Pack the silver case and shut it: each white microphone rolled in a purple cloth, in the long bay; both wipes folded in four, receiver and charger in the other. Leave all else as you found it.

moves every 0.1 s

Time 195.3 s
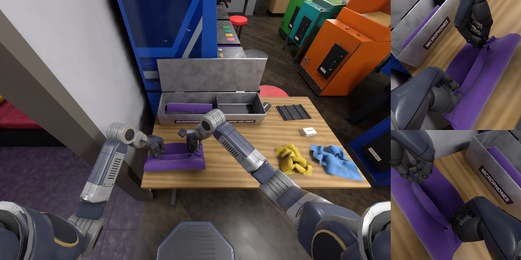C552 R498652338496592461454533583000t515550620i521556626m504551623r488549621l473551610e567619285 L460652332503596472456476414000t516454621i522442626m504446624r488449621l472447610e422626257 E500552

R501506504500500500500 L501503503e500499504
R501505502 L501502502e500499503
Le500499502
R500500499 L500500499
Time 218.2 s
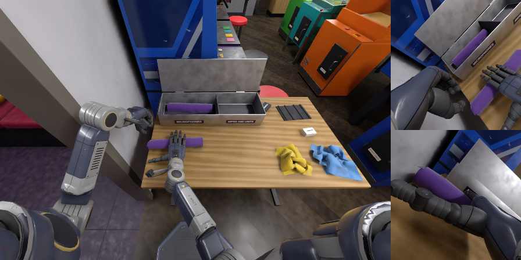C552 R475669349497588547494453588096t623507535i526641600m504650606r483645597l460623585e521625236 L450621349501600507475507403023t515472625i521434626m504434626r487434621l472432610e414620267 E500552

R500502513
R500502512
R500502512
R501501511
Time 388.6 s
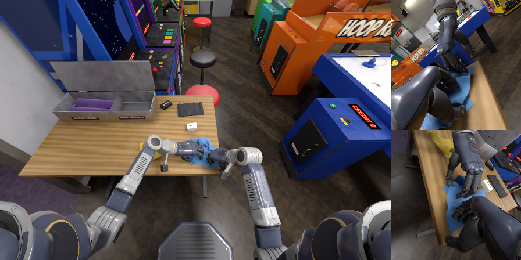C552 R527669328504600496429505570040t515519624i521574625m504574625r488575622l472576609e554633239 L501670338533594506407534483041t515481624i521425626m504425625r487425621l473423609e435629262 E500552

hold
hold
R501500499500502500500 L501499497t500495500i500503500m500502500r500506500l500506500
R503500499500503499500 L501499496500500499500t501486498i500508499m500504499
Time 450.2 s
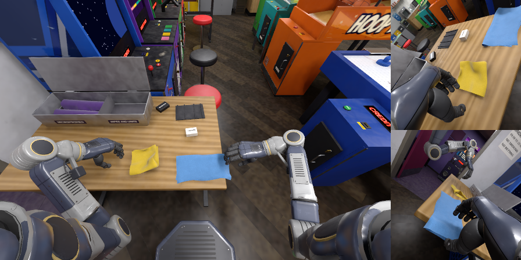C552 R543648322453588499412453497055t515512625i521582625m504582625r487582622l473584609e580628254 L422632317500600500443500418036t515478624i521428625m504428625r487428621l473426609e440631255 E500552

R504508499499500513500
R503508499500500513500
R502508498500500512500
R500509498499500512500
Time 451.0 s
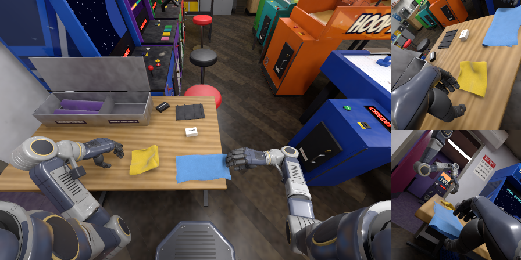C552 R543656321423564497436423498055t515512625i521582625m504582625r487582622l473584609e579627256 L422632317500600500443500418036t515478624i521428625m504428625r487428621l473426609e440631255 E500552

R498510498500500509500
R498508499500500507500
R498506499500500505500
hold
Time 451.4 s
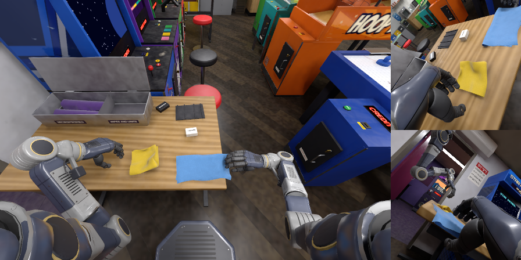C552 R542659321417556497444417498055t515512625i521582625m504582625r487582622l473584609e579627259 L422632317500600500443500418036t515478624i521428625m504428625r487428621l473426609e440631255 E500552

hold
R500499499500500500500
hold
R499500499
R497500499
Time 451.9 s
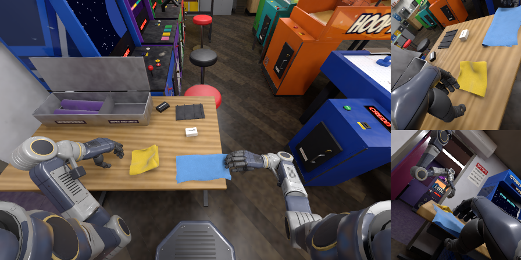C552 R542659321417556497444417498055t515512625i521582625m504582625r487582622l473584609e579627259 L422632317500600500443500418036t515478624i521428625m504428625r487428621l473426609e440631255 E500552

R495500499
R492500499
R490501499
R490501499
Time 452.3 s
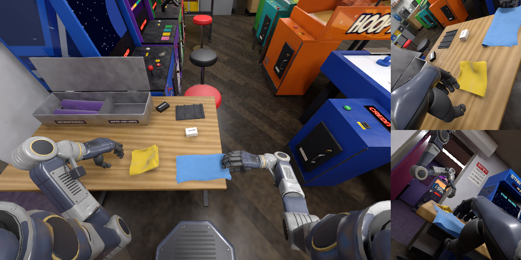C552 R538660321417556497444417498055t515512625i521582625m504582625r487582622l473584609e578627259 L422632317500600500443500418036t515478624i521428625m504428625r487428621l473426609e440631255 E500552

R490500499
R489499499
R489498499e499501498
R491497499
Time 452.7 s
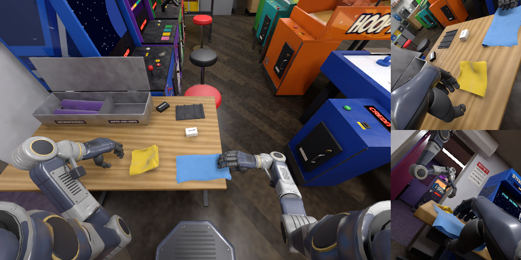C552 R533659321417556497444417498055t515512625i521582625m504582625r487582622l473584609e576628258 L422632317500600500443500418036t515478624i521428625m504428625r487428621l473426609e440632255 E500552

R495495499
R498492499
R501490499
R502490499
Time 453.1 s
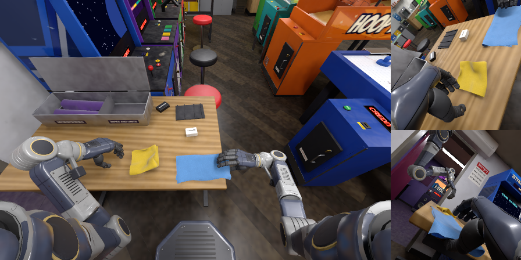C552 R533656321417556497444417498055t515512625i521582625m504582625r487582622l473584609e575629256 L422632317500600500443500418036t515478624i521428625m504428625r487428621l473426609e440631255 E500552

R502492499
R502494499
R502496499
R502497499
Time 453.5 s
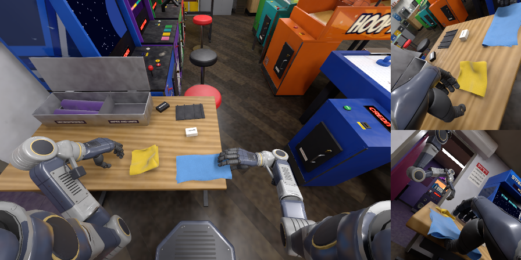C552 R534654321417556497444417498055t515512625i521582625m504582625r487582622l473584609e575629256 L422632317500600500443500418036t515478624i521428625m504428625r487428621l473426609e440631255 E500552

hold
hold
hold
R500501500t500505500i500495500m500495500r500495500l500494500
R501502500
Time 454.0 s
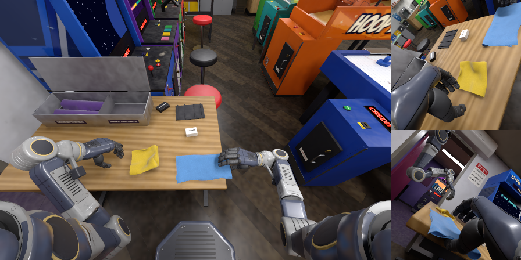C552 R534654321417556497444417498050t515514625i521579626m504580625r487580622l473581609e575629256 L422632317500600500443500418036t515478624i521428625m504428625r487428621l473426609e440631255 E500552

R502502499t500505500i500495500m500495500r500495500l500494500
R502501499t500504500i500495500m500495500r500494500l500494500
R502501499t500504500i500495500m500496500r500494500l500494500
R502501499t500504500i500495500m500496500r500494500l500494500
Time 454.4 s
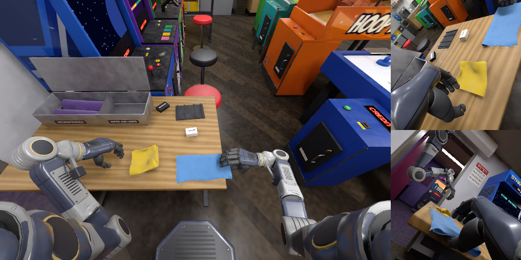C552 R535655321417556497444417498039t515519625i521573626m504574625r487572622l472573609e576629256 L422632317500600500443500418036t515478624i521428625m504428625r487428621l473426609e440631255 E500552

R502502499t500505500i500495500m500496500r500494500l500495500
Rt500505500i500495500m500496500r500494500l500495500
R501501499t500505500i500494500m500496500r500494500l500495500
R502502499t500505500i500494500m500496501r500494500l500495500
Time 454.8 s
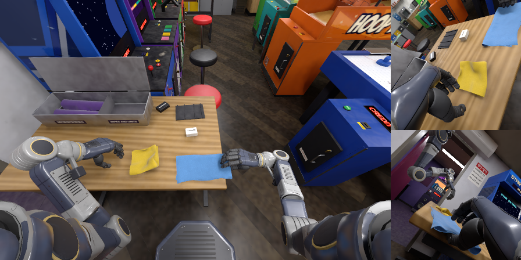C552 R535656321417556497444417498028t515525625i521566626m504569625r487565622l472567609e576628257 L422632317500600500443500418036t515478624i521428625m504428625r487428621l473426609e440631255 E500552

R502502499t500505500i500494500m500496501r500494500l500495500
R502501499t500506500i500494500m500495500r500494500l500495500
R502501499t500506500i500494500m500494500r500494499l500495500
R502502500t500506500i500494500m500494500r500494499l500495500
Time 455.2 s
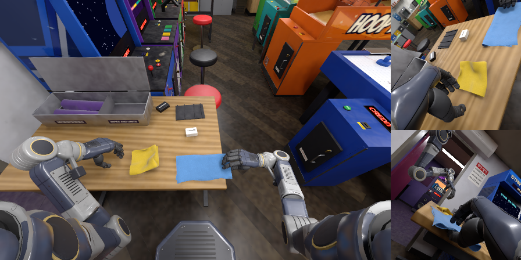C552 R536657321417556497444417498014t515532625i521559626m504562626r487557622l472561609e577628257 L422632317500600500443500418036t515478624i521428625m504428625r487428621l473426609e440631255 E500552

R501502500t500506500i500494500m500494500r500494500l500495500
R501501499t500506500i500494500m500494500r500495500l500495500
R501501499t500506499i500493499m500494499r500495500l500495500
R502502499t500506500i500493499m500494500r500494500l500495500
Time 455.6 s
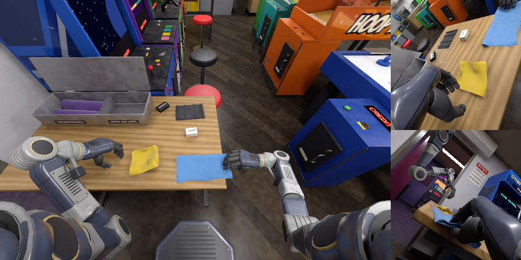C552 R537657321417556497444417498002t515537625i521553626m504556626r487551622l472555609e577628258 L422632317500600500443500418036t515478624i521428625m504428625r487428621l473426609e440631255 E500552

R502502499t500506500m500494500l501495500
Rt500507500i499495499m500495500l501495500
R501501499t500505499i499497499m500493499
Rt501514495i499491497m500495497
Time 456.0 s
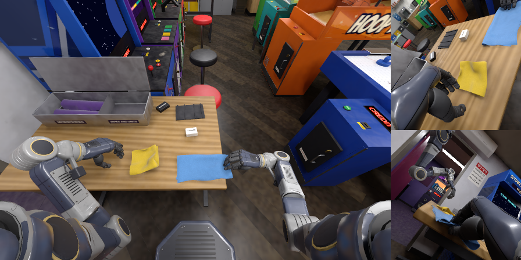C552 R538658321417556497444417498001t515537626i521553626m503553627r487548622l473549609e578628258 L422632317500600500443500418036t515478624i521428625m504428625r487428621l473426609e440632255 E500552

Rt502523492i499486495m501492496
Rt503530488i498483493m501490495
hold
hold
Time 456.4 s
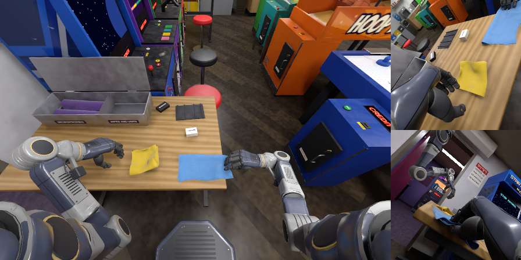C552 R538658321417556497444417498000t516541625i524553627m503550626r487547622l473548609e578628258 L422632317500600500443500418036t515478624i521428625m504428625r487428621l473426609e440631255 E500552

Rt502527489 L500499499
hold
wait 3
R499498499500500498500
R498495499500500496500
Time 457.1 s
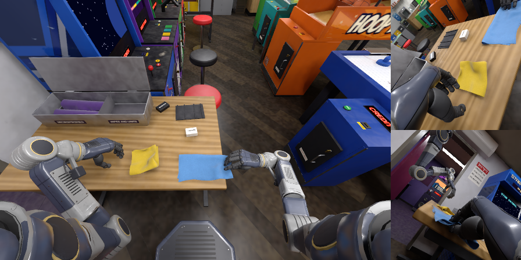C552 R537657321418557497443418498000t516542625i524553627m503550626r487547622l473548609e577628258 L422632317500600500443500418036t515478624i521428625m504428625r487428621l473426609e440631255 E500552

R497491499500500494500
R497488500500500492500
R496487500501500491500
R496488499501500491500
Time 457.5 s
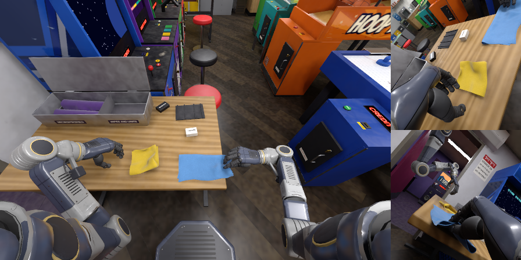C552 R536653322426567498433426498000t516542625i524553627m503550626r487547622l473548609e576629255 L422632317500600500443500418036t515478624i521428625m504428625r487428621l473426609e440631255 E500552

R495489499500500492500
R494489500500500492500
R493489500500500492500e502500498
R492490499500500492500
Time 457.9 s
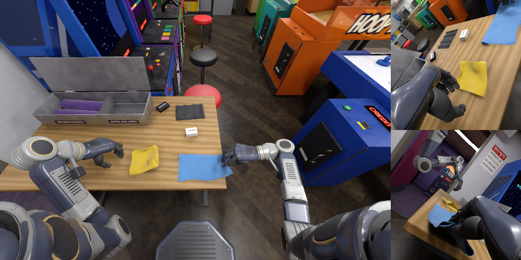C552 R534649322435576497424435498000t516542625i524553627m503550626r487547622l473548609e575629253 L422632317500600500443500418036t515478624i521428625m504428625r487428621l473426609e440631255 E500552

R492491499501500492500
R493492499501500494500
R494495499500500496500
R496497499500500497500
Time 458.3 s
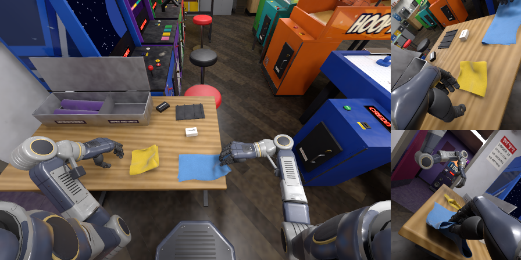C552 R531646322442581498419442497000t516542625i524553627m503550626r487547622l473548609e575629253 L422632317500600500443500418036t515478624i521428625m504428625r487428621l473426609e440631255 E500552

R498498499
hold
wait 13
R500500499500500499500
hold
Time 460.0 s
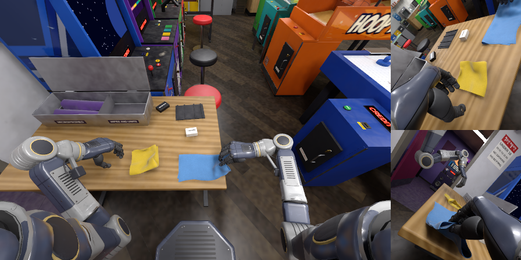C552 R531646322443582498418442497000t516542625i524553627m503550626r487547622l473548609e575629253 L422632317500600500443500418036t515478624i521428625m504428625r487428621l473426609e440631255 E500552

hold
hold
hold
R500499499
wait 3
R498497499500500498500
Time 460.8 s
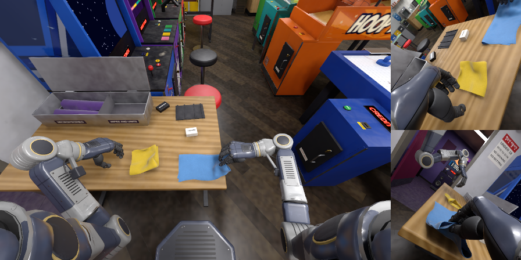C552 R531646322443582498418443497000t516542625i524553627m503550626r487547622l473548609e575629253 L422632317500600500443500418036t515478624i521428625m504428625r487428621l473426609e440631255 E500552

R495494499500501495500
R492490499501501493500
R490488498501501491500
R488488498500501489500
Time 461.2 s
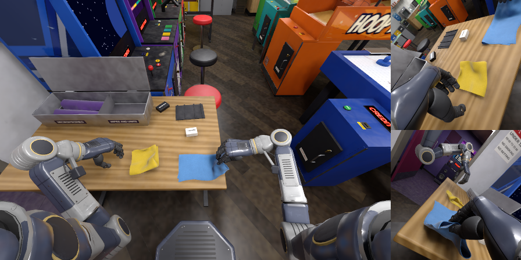C552 R528642322454589499411453498000t516542625i524553627m503550626r487547622l473548609e575629253 L422632317500600500443500418036t515478624i521428625m504428625r487428621l473426609e440631255 E500552

R487489499500501489500
R487490499500501490500
R487491499501501490500
R487492499501501490500
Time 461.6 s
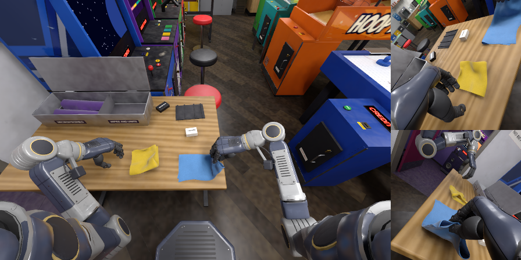C552 R522638322468595500405468499000t516542625i524553627m503550626r487547622l473548609e577628257 L422632317500600500443500418036t515478624i521428625m504428625r487428621l473426609e440631255 E500552

R486494499500501490500
R485495499500501490500
R484495499501500489500e509492519
R483495499501500489500
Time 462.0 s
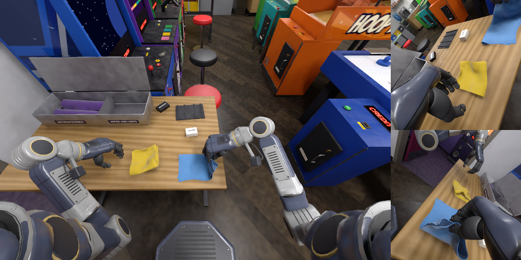C552 R516636322485599500401485500000t516542625i524553627m503550626r487547622l473548609e580626263 L422632317500600500443500418036t515478624i521428625m504428625r487428621l473426609e440631255 E500552

R483496499500500490500
R483497499500500490500
R483498499500501490500
R484499499500503491500
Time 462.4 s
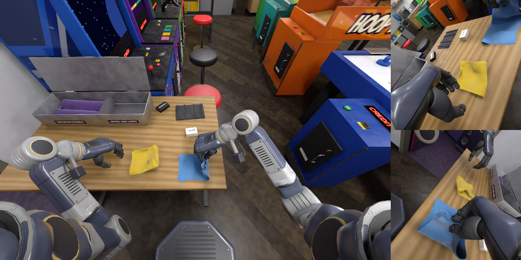C552 R510636322498600500400498501000t516542625i524553627m503550626r487547622l473548609e580621274 L422632317500600500443500418036t515478624i521428625m504428625r487428621l473426609e440631255 E500552

R484501499500505491500
R484504499500506491500
R485505499499506492500
R486506499499506492500
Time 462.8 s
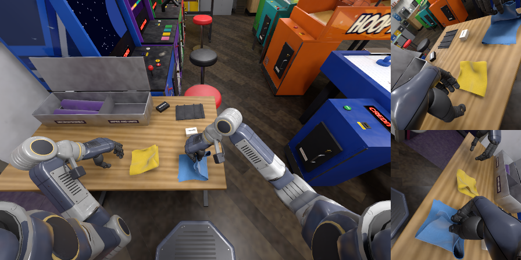C552 R503637322514599498401514510000t516542625i524553627m503550626r487547622l473548609e577618282 L422632317500600500443500418036t515478624i521428625m504428625r487428621l473426609e440631255 E500552

R486506499500506492500
R488506499500507492500
R490507499499507492500
R491507500498507493500
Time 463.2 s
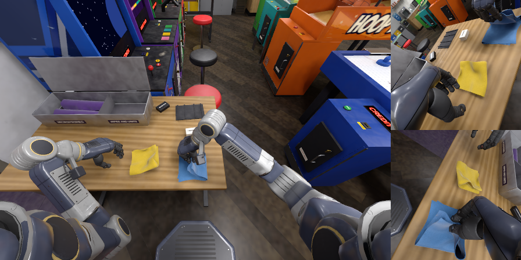C552 R498640321525597494405526519000t516542625i524553627m503550626r487547622l473548609e572616288 L422632317500600500443500418036t515478624i521428625m504428625r487428621l473426609e440631255 E500552

R491506500498508494500
R492506500498508494500
R492506500498508494500
R493507500498508494500
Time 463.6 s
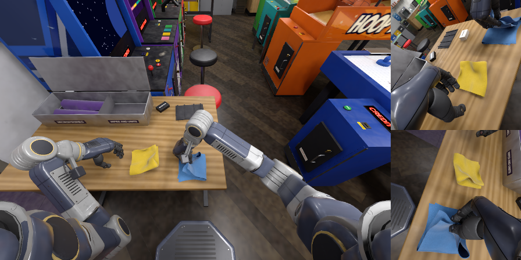C552 R494643322533593487411536530000t516542625i524553627m503550626r487547622l473548609e567614293 L422632317500600500443500418036t515478624i521428625m504428625r487428621l473426609e440631255 E500552

R494507499498508494500
R494507500498509494500
R495507500498508494500
R497507500498507494500
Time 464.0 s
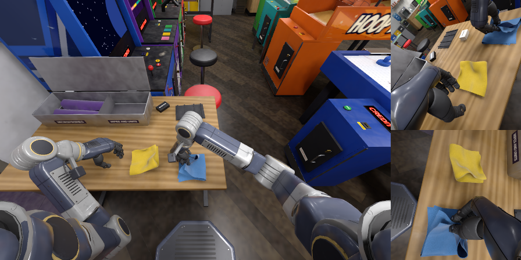C552 R492647322540589479420545539000t516542625i524553627m503550626r487547622l473548609e562612296 L422632317500600500443500418036t515478624i521428625m504428625r487428621l473426609e440631255 E500552

R498506500499507495500
R498504499499505496500
R499503499499503498500
Re500497503
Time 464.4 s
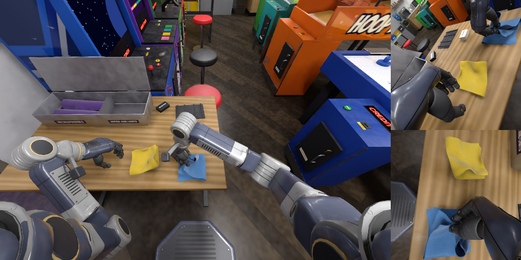C552 R492649322543587475425550543000t516542625i524553627m503550626r487547622l473548609e559611297 L423632317500600500443500418036t515478624i521428625m504428625r487428621l473426609e440631255 E500552

hold
hold
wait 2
R501500499500498500500
R501500498500495500500
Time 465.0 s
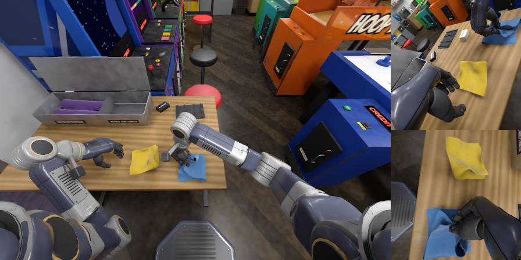C552 R492649322543587475424550542000t516542625i524553627m503550626r487547622l473548609e559611297 L422632317500600500443500418036t515478624i521428625m504428625r487428621l473426609e440631255 E500552

R500500498500492500500
R500500499500490500500
R500500499500489500500
R500499498500488500500
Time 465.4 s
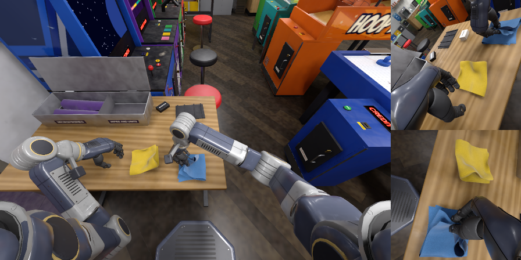C552 R492649321546587482419550531000t516542625i524553627m503550626r487547622l473548609e559610298 L422632317500600500443500418036t515478624i521428625m504428625r487428621l473426609e440631255 E500552

R500499498501488500500
R500500498501489500500
R500500498500489500500
R500500498500488500500
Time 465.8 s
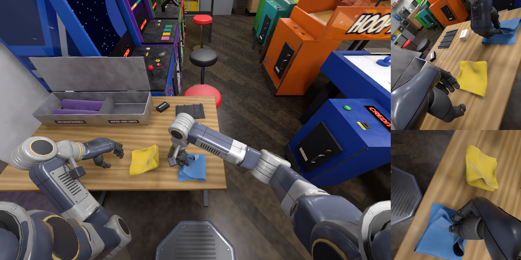C552 R491649321549587491415550517000t516542625i524553627m503550626r487547622l473548609e559609299 L422632317500600500443500418036t515478624i521428625m504428625r487428621l473426609e440631255 E500552

R500500498500488500500
R500500498500489500500
R501500498500489500500
R501500498500489500500
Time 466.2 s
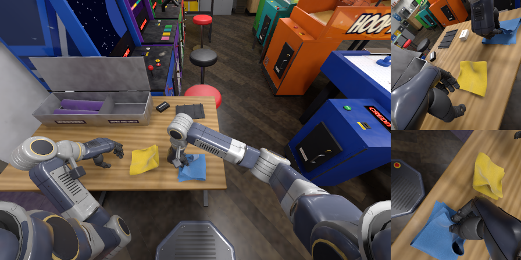C552 R491649321550587498413550503000t516542625i524553627m503550626r487547622l473548609e559608300 L422632317500600500443500418036t515478624i521428625m504428625r487428621l473426609e440631255 E500552

R501500499500490500500
R500500499500491500500
R500499499500493500500
R501499499500496500500
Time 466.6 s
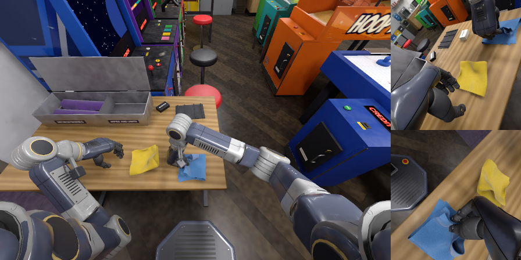C552 R491649321550586506414550490000t516542625i524553627m503550626r487547622l473548609e559607301 L422632317500600500443500418036t515478624i521428625m504428625r487428621l473426609e440631255 E500552

R501500499500498500500
hold
hold
hold
